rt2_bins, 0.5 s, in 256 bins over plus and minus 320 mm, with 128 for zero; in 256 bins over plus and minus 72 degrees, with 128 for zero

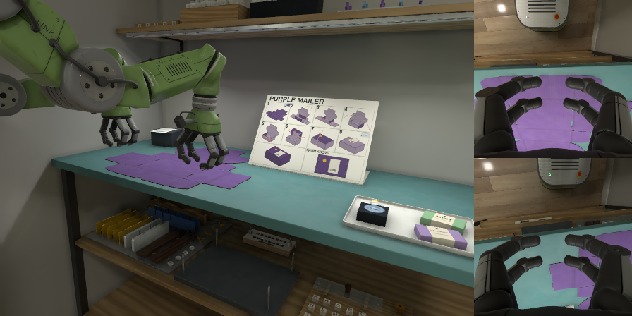R 418 -172 101, 0 9 -100, 0 100 9, 33, tips 18 -25 131, 18 25 131, -18 25 131, -18 -25 131. L 417 162 102, 0 -9 -100, 0 100 -9, 33, tips 18 25 131, 18 -24 131, -18 -24 131, -18 25 131. Base. Camera -150 -674 320, 80 54 -25, 57 -82 3

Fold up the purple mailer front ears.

0 128 129 128 128 128 128 187 128 128 128 128 128 128 128 128 128 128 128 128 128 129 128 128 128 128 189 128 128 128 128 128 128 128 128 128 128 128 128 162 157 136
